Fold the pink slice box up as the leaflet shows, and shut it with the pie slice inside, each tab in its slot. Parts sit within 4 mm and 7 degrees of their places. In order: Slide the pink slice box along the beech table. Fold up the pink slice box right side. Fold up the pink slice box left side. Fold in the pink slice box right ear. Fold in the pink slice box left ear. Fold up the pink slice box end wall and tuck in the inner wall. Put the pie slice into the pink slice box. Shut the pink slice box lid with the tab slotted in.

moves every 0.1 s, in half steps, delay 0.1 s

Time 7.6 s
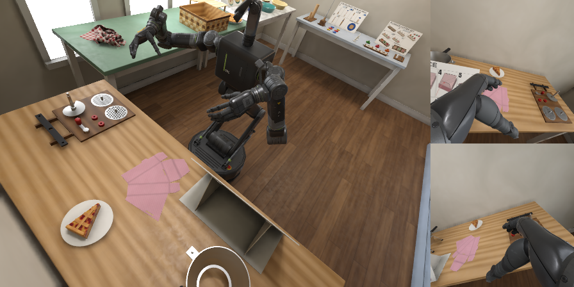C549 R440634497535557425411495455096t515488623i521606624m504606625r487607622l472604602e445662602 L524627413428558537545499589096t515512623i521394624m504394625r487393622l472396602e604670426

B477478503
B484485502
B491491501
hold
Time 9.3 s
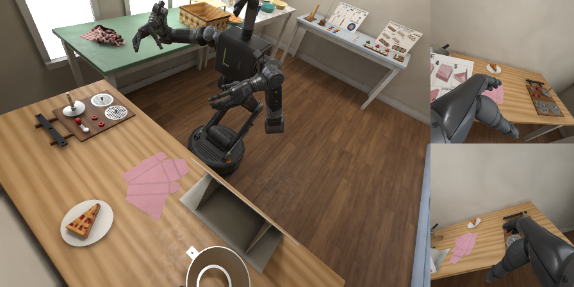C549 R439634511536557426411495454096t515488623i521606624m504606625r487607622l472604602e444662616 L524627427427558537544499590096t515512623i521394624m504394625r487393622l472396602e604670442

E645440
E649438
E641441
E621449
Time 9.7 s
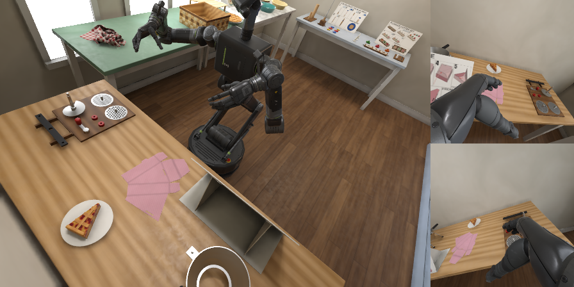C549 R439634511536557426411495454096t515488623i521606624m504606625r487607622l472604602e444662616 L524627427427558537544499590096t515512623i521394624m504394625r487393622l472396602e604670442

E591462
E555477
hold
hold
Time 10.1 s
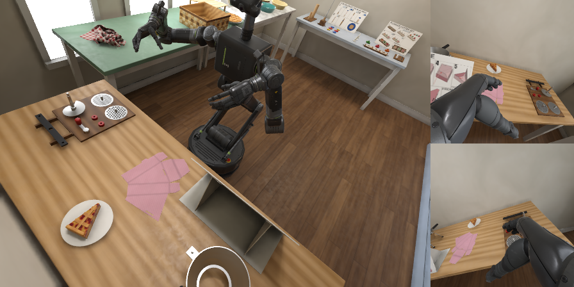C549 R439634511536557426411495454096t515488623i521606624m504606625r487607622l472604602e444662616 L524627427427558537544499590096t515512623i521394624m504394625r487393622l472396602e604670441

hold
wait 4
R504496499499500499500
R512494492495496491500
R523490484489492483500e499502493
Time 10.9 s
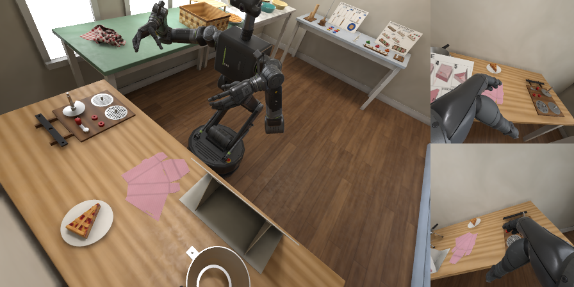C549 R439634510536556426411496454096t515488623i521606624m504606625r487607622l472604602e444663616 L524627427427558537544499590096t515512623i521394624m504394625r487393622l472396602e604670441

R533486474485488473500e497502491
R545480466481486463500e496502487
R553472460477482450500e496508479
R561460456473480437500e497508473
